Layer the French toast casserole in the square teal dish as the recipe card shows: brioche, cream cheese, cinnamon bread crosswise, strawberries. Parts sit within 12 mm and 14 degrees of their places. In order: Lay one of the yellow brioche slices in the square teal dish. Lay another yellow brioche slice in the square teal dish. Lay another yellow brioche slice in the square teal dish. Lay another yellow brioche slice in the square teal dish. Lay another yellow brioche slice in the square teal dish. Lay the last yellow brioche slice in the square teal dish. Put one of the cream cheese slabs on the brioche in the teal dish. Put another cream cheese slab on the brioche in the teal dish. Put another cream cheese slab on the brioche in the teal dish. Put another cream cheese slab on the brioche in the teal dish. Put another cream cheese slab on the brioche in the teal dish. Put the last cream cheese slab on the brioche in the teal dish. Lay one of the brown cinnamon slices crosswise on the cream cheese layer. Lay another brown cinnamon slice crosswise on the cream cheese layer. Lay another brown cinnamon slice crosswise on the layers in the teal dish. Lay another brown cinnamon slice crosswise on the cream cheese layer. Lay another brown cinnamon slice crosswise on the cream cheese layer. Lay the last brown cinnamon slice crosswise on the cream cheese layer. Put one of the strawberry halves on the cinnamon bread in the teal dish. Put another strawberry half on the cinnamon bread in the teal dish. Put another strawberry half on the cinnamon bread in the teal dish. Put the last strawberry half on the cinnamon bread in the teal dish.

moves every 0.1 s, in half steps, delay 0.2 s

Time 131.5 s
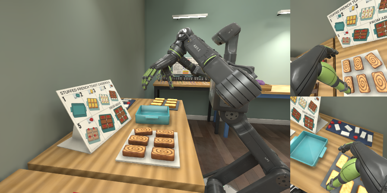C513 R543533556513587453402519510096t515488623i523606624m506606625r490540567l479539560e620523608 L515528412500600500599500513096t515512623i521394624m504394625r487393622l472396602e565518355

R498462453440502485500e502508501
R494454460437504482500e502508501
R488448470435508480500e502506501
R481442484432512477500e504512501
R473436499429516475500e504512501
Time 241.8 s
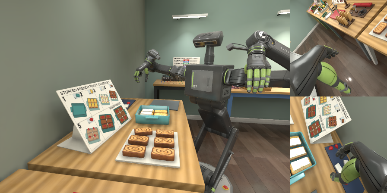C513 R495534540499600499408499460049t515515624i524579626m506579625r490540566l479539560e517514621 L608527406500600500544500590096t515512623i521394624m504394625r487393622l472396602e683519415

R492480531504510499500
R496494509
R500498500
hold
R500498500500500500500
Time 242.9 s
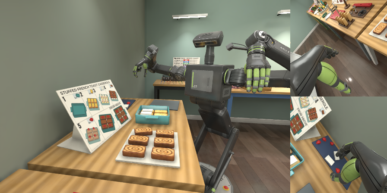C513 R493528551500600500403500477049t515515624i524579626m506579625r490540566l479539560e521515623 L607527405500600500545501589096t515512623i521394624m504394625r487393622l472396602e683519412

B521548466
B524553462
B526556460
B526558459
B526557459
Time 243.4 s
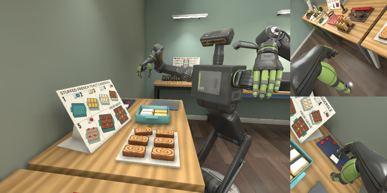C513 R502527539500600500401500488049t515515624i524579626m506579625r490540566l479539560e537514609 L600527382499600500555500584096t515512623i521394624m504394625r487393622l472396602e675519381

B525554461
B522549465
B518542470
B515534476
B511524483
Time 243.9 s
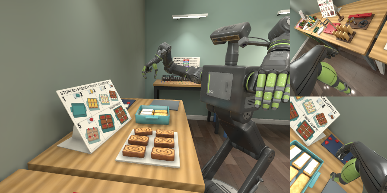C513 R511527523500600501400500503049t515515624i524579626m506579625r490540566l479539560e557515588 L584528353500600500567500574096t515512623i521394624m504394625r487393622l472396602e658519342

B506513491
hold
hold
hold
hold
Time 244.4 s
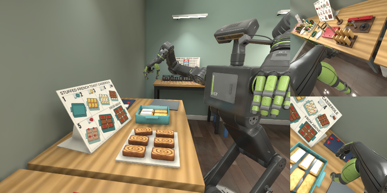C513 R513527517500600501400500509049t515515624i524579626m506579625r490540566l479539560e563515579 L576528343500600500571500571096t515512623i521394624m504394625r487393622l472396602e649519328

hold
hold
hold
hold
hold
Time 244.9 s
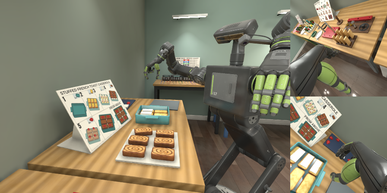C513 R513527518500600500400500509049t515515624i524579626m506579625r490540566l479539560e563515579 L577527344500600500571500571096t515512623i521394624m504394625r487393622l472396602e650519328

R477510516500502500500
R452522531500504500500
R427536546500510500500
R412546557500516500500
R403552563500522500500
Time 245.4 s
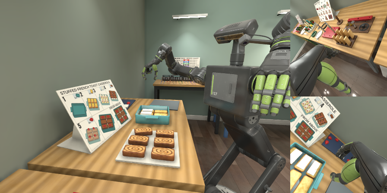C513 R510529520500600500400500510049t515515624i524579626m506579625r490540566l479539560e563517580 L577527344500600500571500571096t515512623i521394624m504394625r487393622l472396602e650519328

R402556566501526502500
R401558564501526502500
R402558561501526502500
R404560561501528504500
R404562561501528504500e462484473
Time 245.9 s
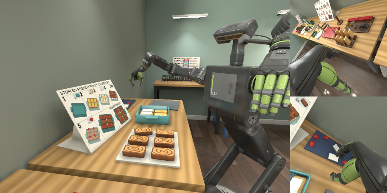C513 R482544538501600500405501530049t515515624i524579626m506579625r490540566l479539560e561519579 L577527344500600500571500571096t515512623i521394624m504394625r487393622l472396602e650519328

R406566560501528502500
R408566560501526504500
R414574556501524504500
R420574550501522502500
R441566536501516502500
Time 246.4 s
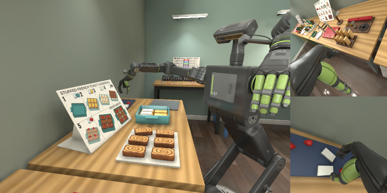C513 R456562555501600500415501553049t515515624i524579626m506579625r490540566l479539560e549516570 L576527344500600500571500571096t515512623i521394624m504394625r487393622l472396602e650519328

R466554521501510504500
R486528510
R497506503
hold
hold
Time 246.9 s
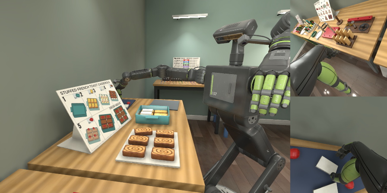C513 R442579564501600500422501563049t515515624i524579626m506579625r490540566l479539560e537520559 L576527344500600500571500571096t515512623i521394624m504394625r487393622l472396602e650519328

R501498498
hold
R503510495
R503532487502500499500
R500546485e493512487
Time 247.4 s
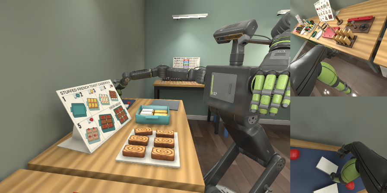C513 R442579564500600500422500563049t515515624i524579626m506579625r490540566l479539560e537520559 L576527344500600500571500571096t515512623i521394624m504394625r487393622l472396602e650519328

R500546492e491512488
R502532499e498508494
R502512501
hold
hold
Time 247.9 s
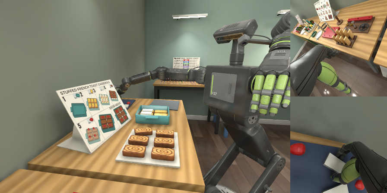C513 R442590562500600501422500563049t515515624i524579625m506579625r490540566l479539560e535523556 L576527344500600500571500571096t515512623i521394624m504394625r487393622l472396602e650519328

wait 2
Rt500506500i500495500m500495500
hold
Rm500495500
Rt500502500i500498500m500499500
Rt500503500i499498500m500499500r500500499l500500499
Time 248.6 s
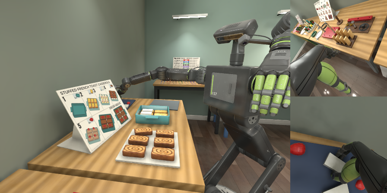C513 R442590562500600501423500563042t515518624i524576626m506575625r490540566l479539560e535523556 L576527344500600500571500571096t515512623i521394624m504394625r487393622l472396602e650519328

Rr500500498l500500498
hold
Rt500503500i500498500m500498500r500500498l501500498
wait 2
R502496499t500503500i500497500m500498500r500501499
R506490498
R518474491498496501500
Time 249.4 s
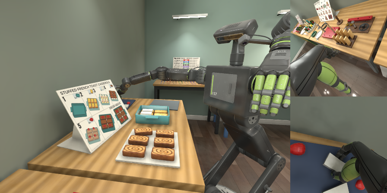C513 R442590562500600500423500563037t515521625i523574626m506573625r490540563l479539557e535523556 L577527344500600500571500571096t515512623i521394624m504394625r487393622l472396602e650519328

R537458482498488501500t500502499r500500501
R562454467498472499500i500498499m500498499l500500501
R583460453497456495500m500498500
R590468449496442493500t500502500
R588474450498434492500r500500501
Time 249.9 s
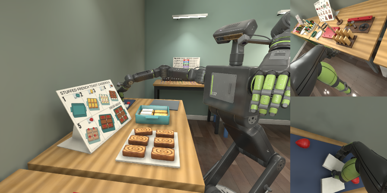C513 R449583558500600500416501554034t515522624i524571626m506571625r490541563l479539557e543520565 L576527344500600500571500571096t515512623i521394624m504394625r487393622l472396602e650519328

R586478448498430492500
R585482446497428490500
R586484448499428490500
R588486448500430492500l500500501
R588488448500430492500
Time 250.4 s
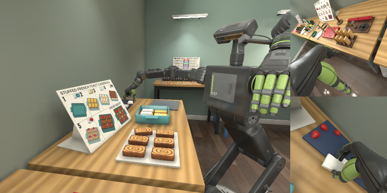C513 R471576545506600501400506503033t515522624i524571625m506571626r491541564l479539558e562524579 L577527344500600500571500571096t515512623i521394624m504394625r487393622l472396602e650519328

R588488448502428491500
R587490446504428491500
R589492445504430491500
R589494445504430493500
R589494445505430495500
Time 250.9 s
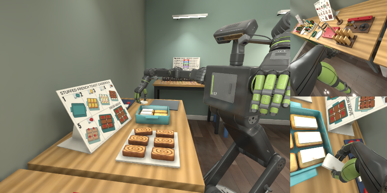C513 R497573529510599510425514436033t515522624i524571625m506571626r490541564l479539559e571526584 L577527344500600500571500571096t515512623i521394624m504394625r487393622l472396602e650519328

R591496447505436495500
R591498447505444495500
R579498454503458497500
R561498463501474498500
R534500481499488496500
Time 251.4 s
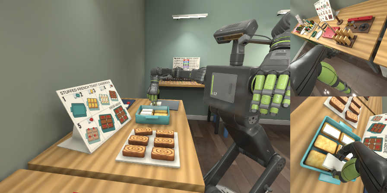C513 R522572515504598521475521405033t515522624i524571625m506571626r490541564l479539559e572526584 L577527344500600500571500571096t515512623i521394624m504394625r487393622l472396602e650519328

R511500495499496498500
hold
hold
hold
hold
